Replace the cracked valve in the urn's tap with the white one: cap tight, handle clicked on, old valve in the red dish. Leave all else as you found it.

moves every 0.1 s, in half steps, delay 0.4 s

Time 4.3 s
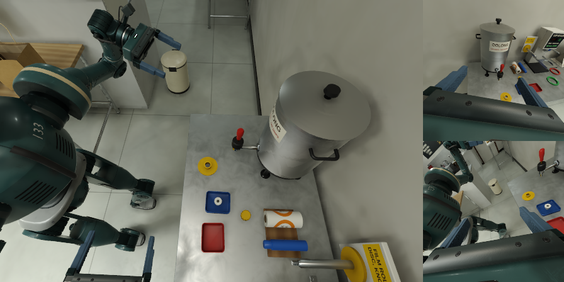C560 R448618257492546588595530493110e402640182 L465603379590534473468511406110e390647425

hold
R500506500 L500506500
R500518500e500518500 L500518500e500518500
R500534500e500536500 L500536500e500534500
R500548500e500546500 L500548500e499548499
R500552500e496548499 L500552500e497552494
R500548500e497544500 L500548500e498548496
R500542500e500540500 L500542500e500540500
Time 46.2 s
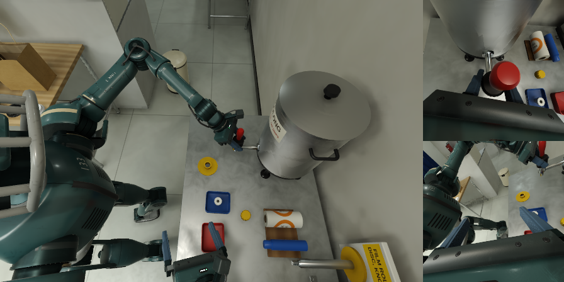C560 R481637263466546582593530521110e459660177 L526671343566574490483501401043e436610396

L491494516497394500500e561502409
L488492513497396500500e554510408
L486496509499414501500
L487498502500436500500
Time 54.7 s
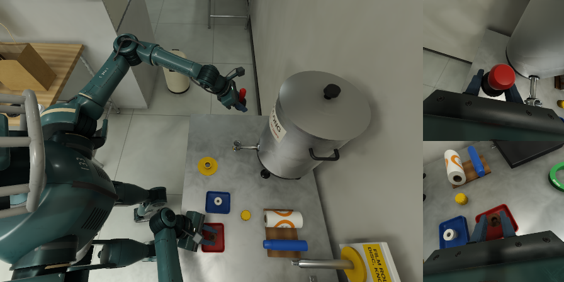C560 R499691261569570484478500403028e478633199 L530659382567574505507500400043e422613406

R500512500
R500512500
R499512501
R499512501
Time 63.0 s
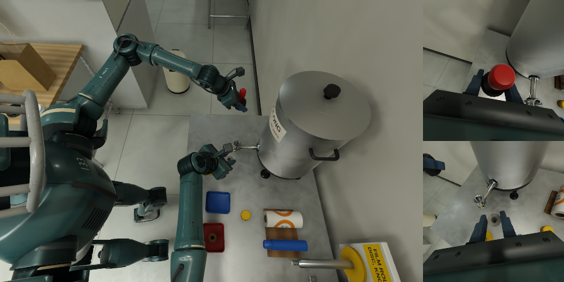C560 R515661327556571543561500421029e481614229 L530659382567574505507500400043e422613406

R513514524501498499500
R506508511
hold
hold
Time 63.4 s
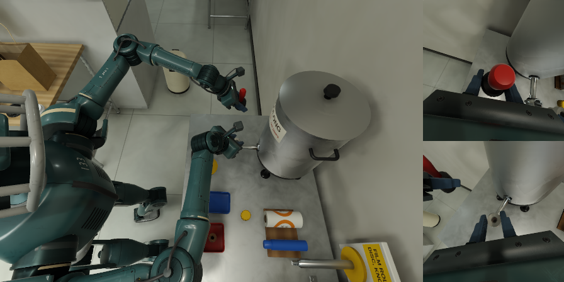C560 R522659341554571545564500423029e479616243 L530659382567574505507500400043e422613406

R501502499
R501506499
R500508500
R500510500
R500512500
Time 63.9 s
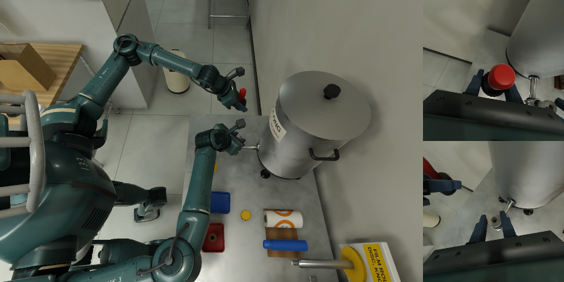C560 R523661345554570546565500424029e479618246 L530659382567574505507500400043e422613406

R500512500
R499510499
R499510499
R500512500
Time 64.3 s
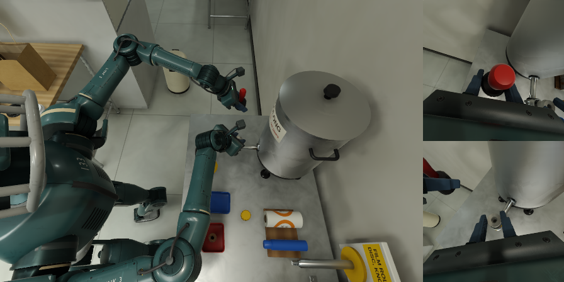C560 R523663345554570546565500424029e479619246 L530659382567574505507500400043e422613406

R500512500
R500510500
R500510500
R500510500
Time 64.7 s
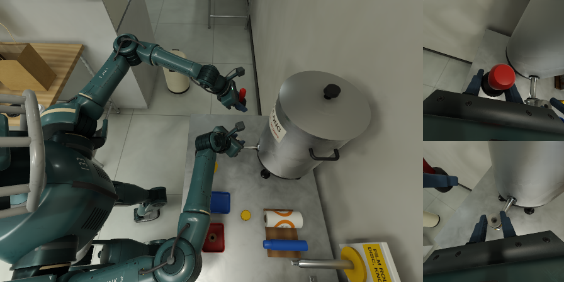C560 R523664345554570546565500424029e479620246 L530659382567574505507500400043e422613406

R500510500
R500512500
R500512500
R500514500499500501500
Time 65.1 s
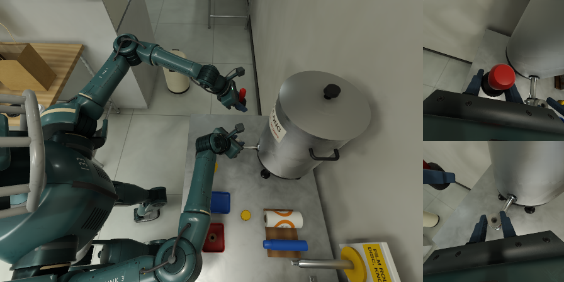C560 R523667345554570546565500424029e479621246 L530659382567574505507500400043e422613406

R500516500
R500502500500500500500
R500502500499500501500
hold
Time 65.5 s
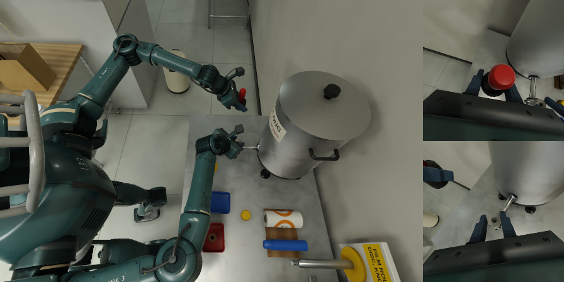C560 R523668345554570547565500424029e480622246 L530658382567574505507500400043e422613406

hold
hold
hold
R500502500499500501519
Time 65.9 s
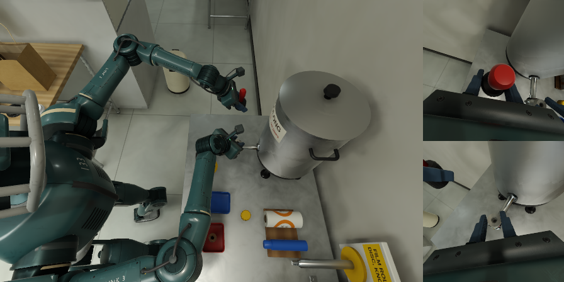C560 R523668345554570546565500424029e480622246 L530659382567574505507500400043e422613406

hold
R500500500
hold
hold
R500496500
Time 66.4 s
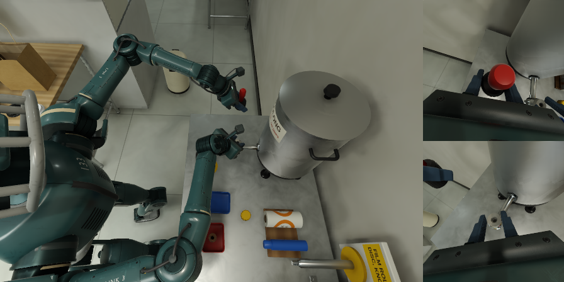C560 R523669345554571546565500424041e479622246 L530659382567574505507500400043e422613406

R497488497 L498500496500496500500
R485472486500504500500 L497500483500484500500
R478462465500508500500 L493500469500468500500
R478462433500512500500 L490500455500452500500
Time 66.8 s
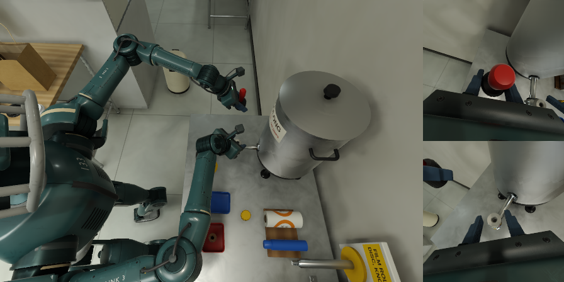C560 R523668345553571546565500424048e479622246 L530659382567574505507500400043e422613406

R486474407499516501500 L487500444500442500500
R497490387499518501500 L484502438500434500500e572466433
R503504377499516501500 L483502437499430501500e578468417
R508510372499516504500 L481502435499430501500e578478409
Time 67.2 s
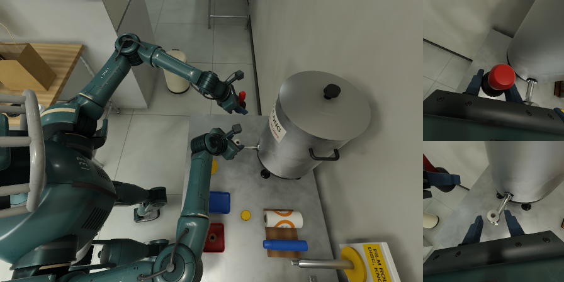C560 R520662340555571544562500422048e480618243 L529659377566574515523500403043e425611404

R509510374499518504500 L483504437499434501500e572490406
R509508374499518501500 L486508442500438500500
R508510375499516501500e473498400 L490512449500444500500
R508510381499516501500 L493516461500456500500
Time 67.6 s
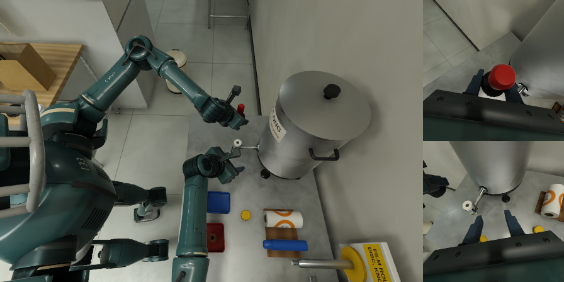C560 R520661316560571537553500415048e481614224 L526659365551574544565500424043e439605391

R505508392499514501500 L496514472500468500500
R504506405499512501500 L499512480500478500500
R503506423499510501500 L500508486500486500500
R504504446499508501500
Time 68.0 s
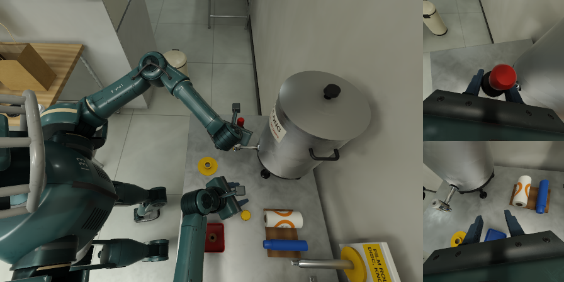C560 R522662287563572528541500409048e476614197 L523661352526574562592500461043e455606369

R502502463499506501500e485500478 L500500500500498500500
R501500482e491494489
L500500500
hold
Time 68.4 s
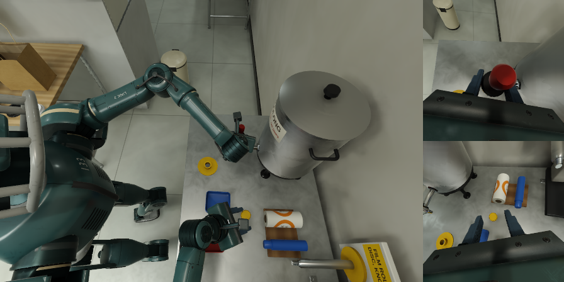C560 R523663271564573524534500406048e471616186 L523663349519574565596500472043e458608363

hold
L500502500
L500506500
L500510500
L500512500
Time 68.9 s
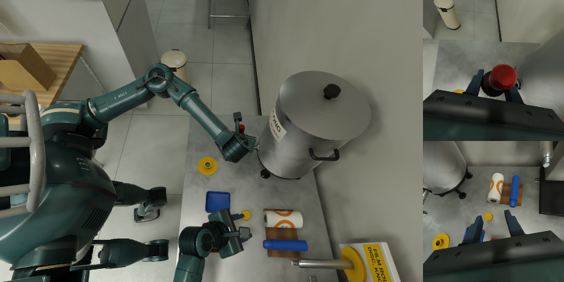C560 R523664268564573522532500405048e469616183 L523663349519574565596500472043e458608363

L500512500
L500510500
L500510500
L500512500
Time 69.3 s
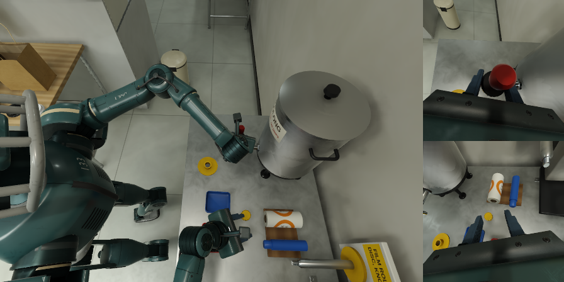C560 R523664268564573522532500405048e469616183 L523665349519574565596500472043e458609363

L500512500
L500510500
L500510500
L500512500
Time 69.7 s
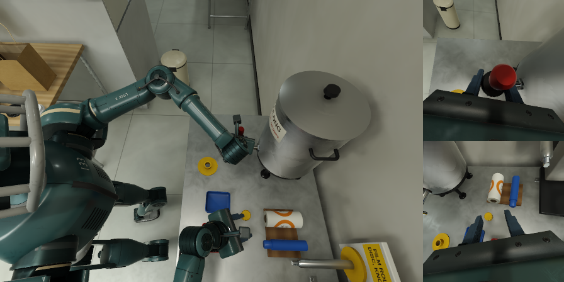C560 R523663268564573522532500405048e469616183 L523667349519574565596500472043e458610363

L500512500
L500512500
L499512501
L499514501
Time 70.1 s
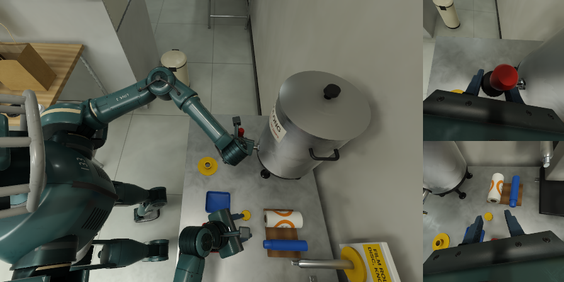C560 R523664268564573522532500405048e469616183 L523669349519574565596500472043e459611363

L500500500
hold
hold
hold
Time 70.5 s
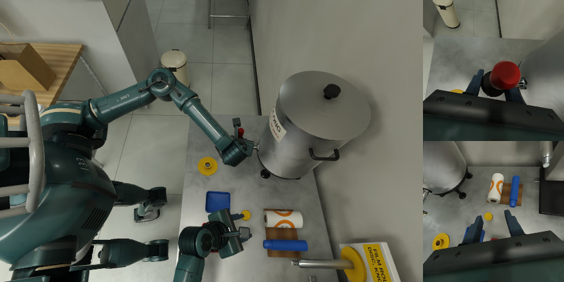C560 R523663268565573522532500405048e469616183 L523670349519574565596500472043e459612363

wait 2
L503500500499520499500
L507500498499544499500
L510500495499570499500
L513500493499592499500
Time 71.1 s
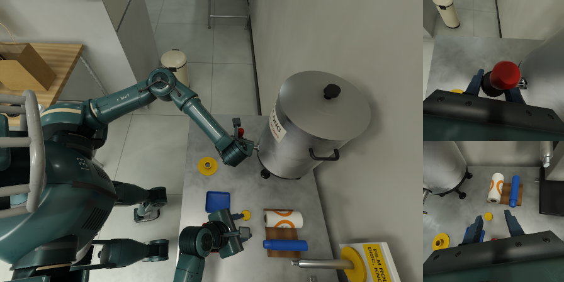C560 R523664268564573522532500405048e469616183 L523670349518574565596500472043e459612363

L512500487499604499500
L511500486499606499500e432496595
L507500484499606499500
L502500483499604499500
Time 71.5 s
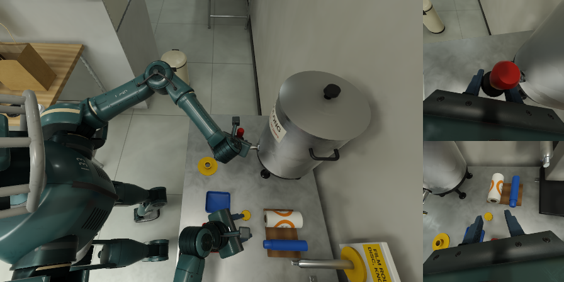C560 R523663268564573522532500405048e469616183 L524670348536574557584500446043e455609371

L501500484500590500500e445508555
L498500487500572500500e466502531
L497500489499564499500e475508523
L495498490500560500500
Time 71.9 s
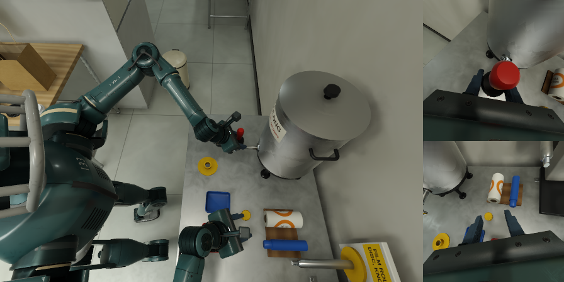C560 R523664268564573522532500405048e469616183 L526671345566574510515500401043e438610394

L497498492500560500500
L496498493499558499500e498564517
L496498493500560497500e506580511
L493498493501570499500e518588498
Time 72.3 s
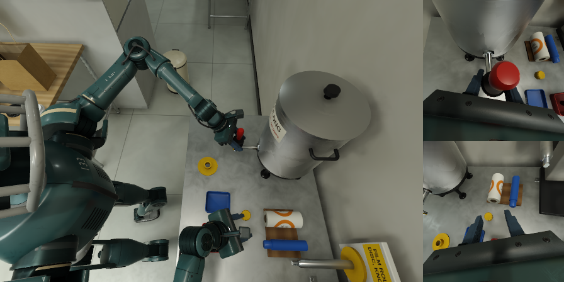C560 R523663268564573522532500405048e469616183 L526671342562575475462500407043e433612399

L490498493500580500500e536574479
L489500495499588499500e551548457
L484500496501598499500
L484500499500592497500
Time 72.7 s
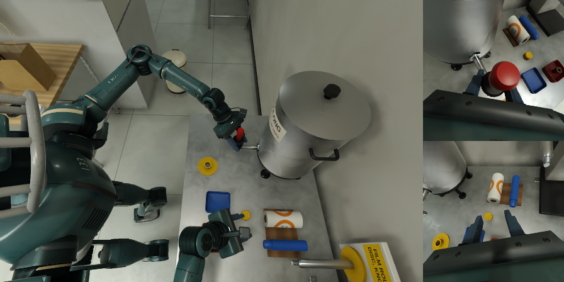C560 R523664268564573522532500405048e469616183 L525671340545575451427500432043e434627401

L487500502499574499500
L493500502500546500500
L496500502501520499500
hold
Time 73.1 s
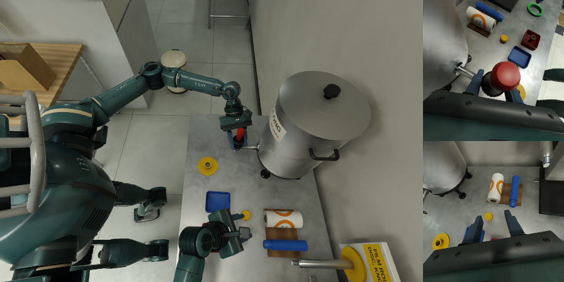C560 R523663268565573522532500405048e469616183 L522671339512574434402500482043e443633393

hold
hold
L499500501500500500514
L499500501500498500500
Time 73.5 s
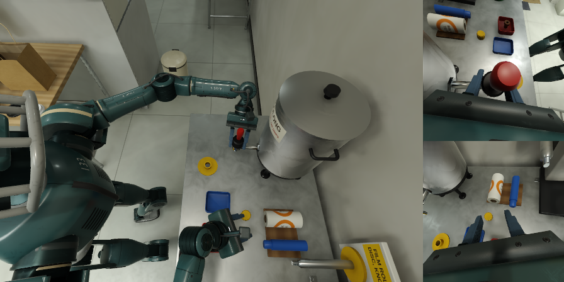C560 R523664268564573522532500405048e469616183 L521671339487574434402500519043e453633381

L501500501501496499500
L503500500501490499500
L504500498500474500500
L508500500500454500500
L514500502500426500500
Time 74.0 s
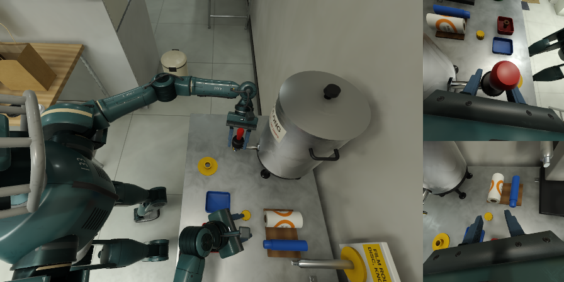C560 R523664268564573522532500405048e469616183 L520671339487574434402499519053e453633381

L516500504500406500500
Re500498500 L514498505499406499500e431464564
L511496505499418499500e449438540
L510498507497428500500e471424516
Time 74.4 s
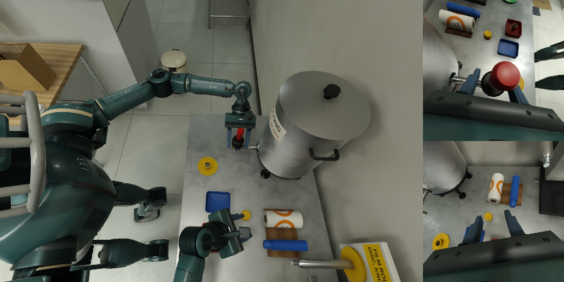C560 R523664268564573522532500405048e469616183 L522671339500574433400500500057e447633388

L507500507497432500500
L507500507497436500500
L504500507499438501500
L504500507499440501500e512454478
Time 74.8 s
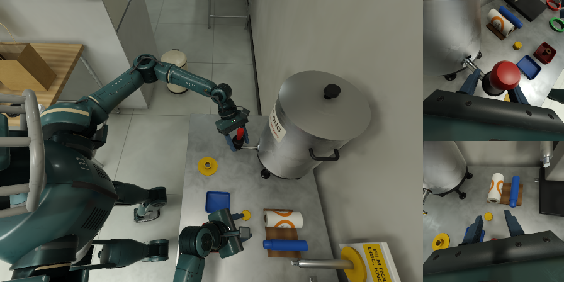C560 R523663268564573522532500405048e469616183 L525671340543575449424501436057e433623401

L505500510499434501500e520462473
L505500513499430501500e530474465
L503498514500426500500e538484459
L499500516500412500500e552484442
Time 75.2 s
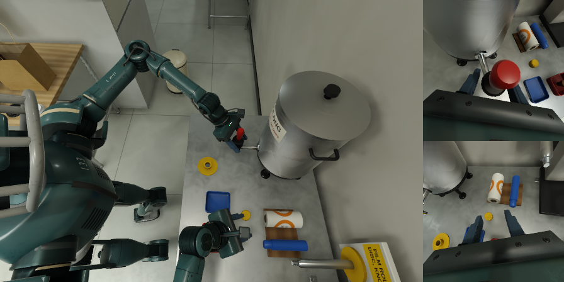C560 R523664268564573522532500405048e469616183 L526671342560574470455500411057e432614400

L496500516500396500500e567488420
L493500516500386500500e574494402
L488502516499384501500e570502393
L485502513499384501500e562514393
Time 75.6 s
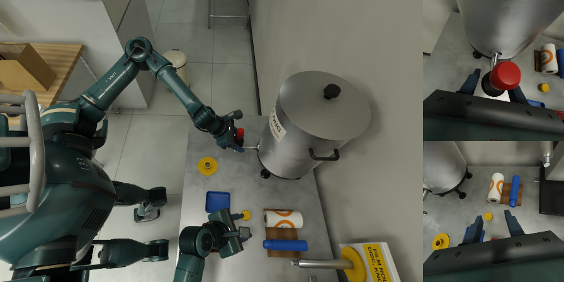C560 R523664268564573522532500405048e469616183 L526671344567574502502500400057e438608393

L482500510500388500500e554528397
L483502506500406500500
L486502503500432500500
L493500502500462500500
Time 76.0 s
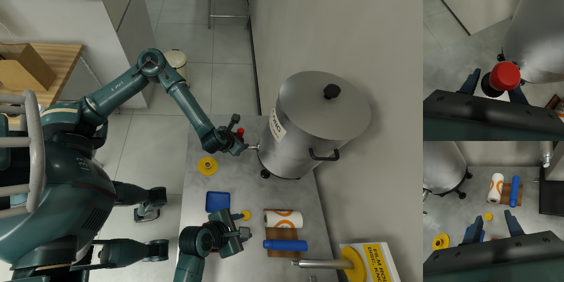C560 R523663268565573522532500405048e469616183 L525671348546574549572500431057e452607375

hold
hold
L500500500500500500500
hold
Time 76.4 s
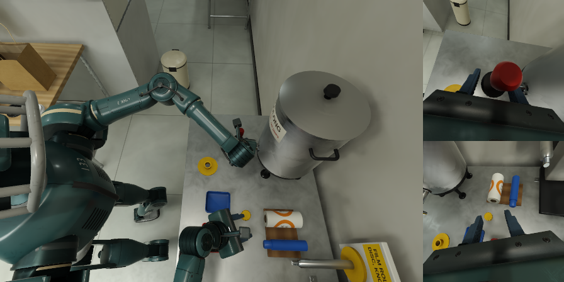C560 R523664268565573522532500405048e469616183 L522671349503574567600500495057e461613356

L500500500500500500460
L500500500500502500460
L501500501500502500460
L501500501500504500460
L500500500500506500490
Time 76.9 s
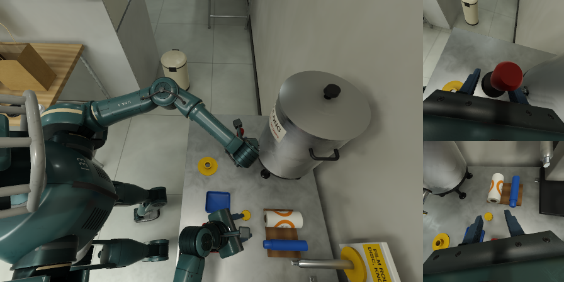C560 R523663268564573522532500405048e469616183 L521671349501574567600500498057e462614356

L503500500500522500490
L506498500500542500490
L513498498500570500500
L515498495501594499500
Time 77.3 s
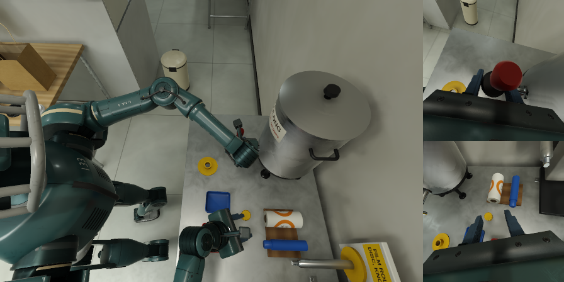C560 R523664268564573522532500405048e469616183 L522671349503574567600500496043e461613356

L517498491501612499500
L514498488501614499500e435484607
L511498486500614500500e429492601
L507498481500612500500e426506596
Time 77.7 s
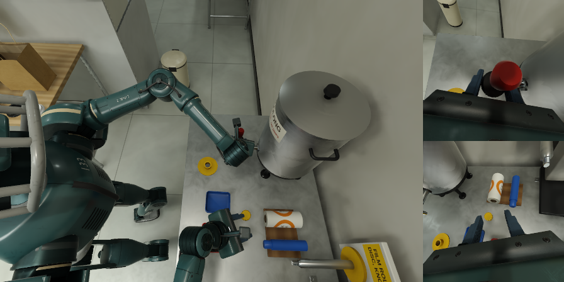C560 R523664268564573522532500405048e469616183 L523671349521574564595500468043e458610364

L502498483500600497500e436516577
L500498486500584497500e451504550
L498498487500572500500
L497498489500566500500
